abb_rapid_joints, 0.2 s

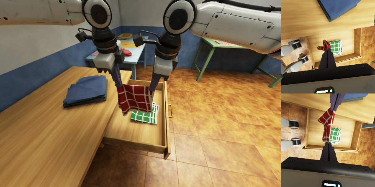R joints 108 27 -87 99 97 -88 -8, 480 -53 1028, 23 12 -97, 96 -17 21, 2. L joints 125 26 -110 92 111 -79 -38, 506 99 1030, 20 -3 -98, 97 -16 20, 2. Torso joints 312. Base. Head 0 42. Camera 154 0 1287, 74 0 -67, 0 -100 0
T_ROB_R: MoveAbsJ [108.2,26.9,-86.6,99.1,97.2,-88.1,-7.6], vmax, fine, tool0;
T_ROB_R: g_MoveTo 2.3;
T_ROB_L: MoveAbsJ [124.6,25.7,-109.8,92.5,111.4,-79.0,-38.2], vmax, fine, tool0;
T_ROB_L: g_MoveTo 1.9;
Set_torso [311.5];
Set_base [0.0,0.0,0.0];
Set_head [-0.1,42.1];

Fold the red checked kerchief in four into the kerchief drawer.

T_ROB_R: MoveAbsJ [108.0,27.2,-87.0,98.5,95.8,-87.9,-8.6], vmax, fine, tool0;
T_ROB_R: g_MoveTo 0.0;
T_ROB_L: MoveAbsJ [123.9,24.5,-109.7,90.9,110.4,-78.1,-38.3], vmax, fine, tool0;
T_ROB_L: g_MoveTo 0.9;
